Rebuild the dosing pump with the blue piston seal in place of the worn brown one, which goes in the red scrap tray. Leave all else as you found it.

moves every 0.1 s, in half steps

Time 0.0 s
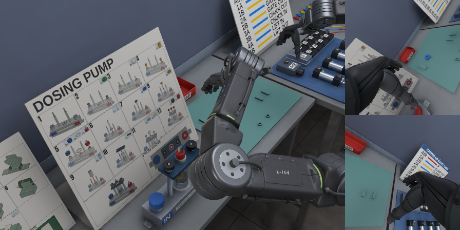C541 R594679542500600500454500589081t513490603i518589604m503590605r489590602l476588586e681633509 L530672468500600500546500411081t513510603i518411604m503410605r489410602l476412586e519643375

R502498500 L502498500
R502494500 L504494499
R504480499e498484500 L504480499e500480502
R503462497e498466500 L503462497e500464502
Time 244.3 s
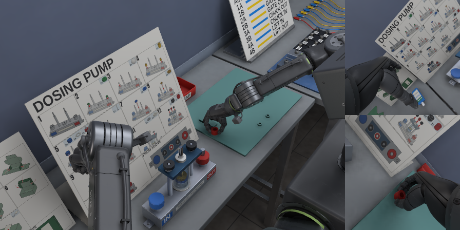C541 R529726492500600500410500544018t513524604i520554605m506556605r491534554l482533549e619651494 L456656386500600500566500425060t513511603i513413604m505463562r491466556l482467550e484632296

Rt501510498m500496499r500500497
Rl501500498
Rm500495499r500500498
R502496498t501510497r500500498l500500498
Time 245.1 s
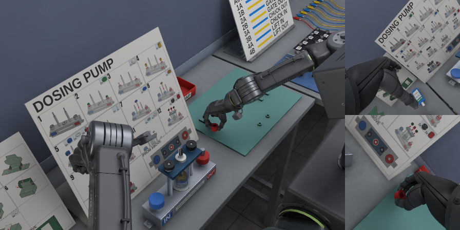C541 R528719491500600500410500544018t513524604i520554605m505555605r492534550l482533545e620649494 L456656386500600500566500425060t513511603i513413604m505463562r491466556l482467550e484632296

R479406447t501511497m500494498r500501498l500501499e478452494
R468408427l500501499e462450494
R462412416t501513496i498493498r500501499e449452492
R459414411r500501499l500501499e441450490
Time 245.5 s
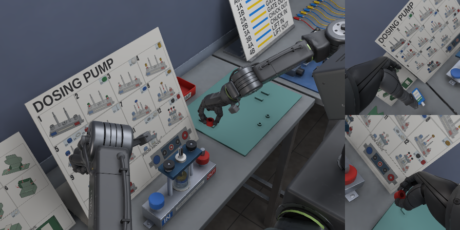C541 R523704479500600500410500544018t513524604i520554605m505555605r492535548l482534543e615641493 L456656386500600500566500425060t513511603i513413604m505463562r491466556l482467550e484632296

R461416410e435446485
R460416408m500494497r500501499
R461416410
R461416410
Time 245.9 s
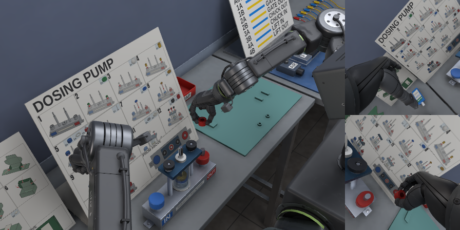C541 R515689464500600500410500544018t513524604i520554605m505555604r492536547l482535543e604632490 L456656386500600500566500425060t513511603i513413604m505463562r491466556l482467550e484632296

R460420408
R458424407e427442456
R456438399e420446450
R453454393e414452443
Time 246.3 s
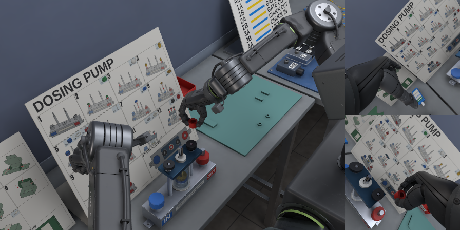C541 R508677448500600500410500544018t513524604i520554605m505555604r492536547l482535543e592622483 L456656386500600500566500425060t513511603i513413604m505463562r491466556l482467550e484632296

R453474393
R457490403
R468500425e437482452
R481508449e458484464
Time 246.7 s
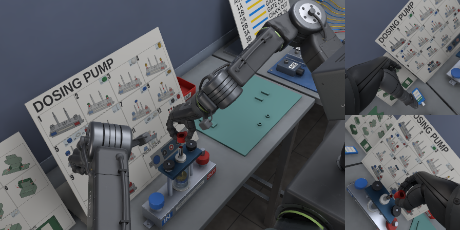C541 R500676432500600500410500544018t513524604i520554605m505555604r492536547l482535543e577617474 L456656385500600500566500425060t513511603i513413604m505463562r491466556l482467550e484632296

R492506473t500513496m500494498e479488478
hold
hold
hold
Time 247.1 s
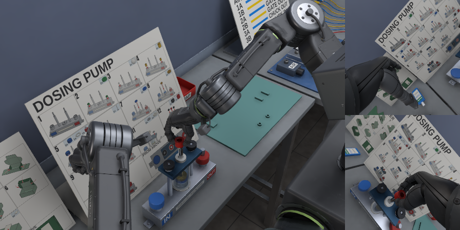C541 R499676430500600500410500544018t512524604i520554605m505555604r492536547l482535543e575616471 L456656386500600500566500425060t513511603i513413604m505463562r491466556l482467550e484632296

hold
hold
R504500501
R505500503
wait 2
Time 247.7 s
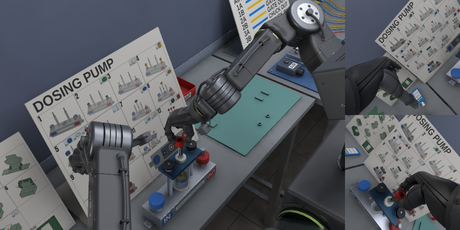C541 R499676430500600500410500544018t512524604i520554605m505555604r492536547l482535543e575616471 L456656386500600500566500425060t513511603i513413604m505463562r491466556l482467550e484632296

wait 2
R505502497
R507506496
R507514496
R508522498
